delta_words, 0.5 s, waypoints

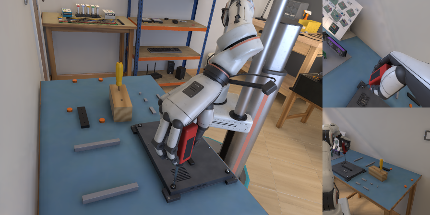R 100 385 424, 1 100 -2, -84 0 -54, 35, tips 15 36 176, 33 90 177, 9 94 178, -15 61 79, -31 59 72. Base. Camera 1345, 7 52 85, 99 -13 0

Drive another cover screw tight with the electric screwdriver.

R up 3 ccw 15 close 15t517545484i498482494m499476490r500500500l501500500 B500500500
